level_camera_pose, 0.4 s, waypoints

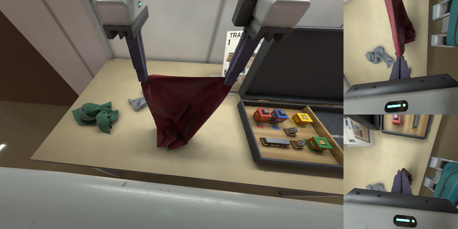R 159 199 261, -1 100 0, -11 0 -99, 2. L -83 203 281, -1 100 -1, -8 -1 -100, 2. Base. Head 6 54. Camera 1268, 0 81 58, 100 0 0
R540550315499600500489500401002 L479551320499600499492499400002 B500500500 E500500

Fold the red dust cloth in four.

R548541314500600500490500400002 L488541319500600499491499400000
